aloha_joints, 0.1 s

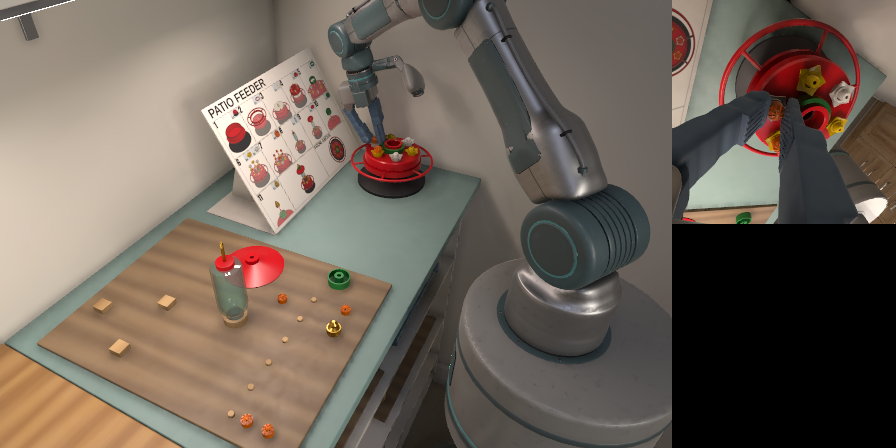R joints 33 45 76 -12 72 -128, 514 -370 108, -29 -5 -96, -94 -18 29, 16. Torso joints 179. Base. Camera 64 645 694, 39 -69 -61, -88 -48 -1
[0.571, 0.778, 1.332, -0.212, 1.252, -2.240, 0.17, 0.179, 0.000, 0.000, 0.000]

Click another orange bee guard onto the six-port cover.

[0.571, 0.770, 1.334, -0.210, 1.254, -2.241, 0.11, 0.180, 0.000, 0.000, 0.000]
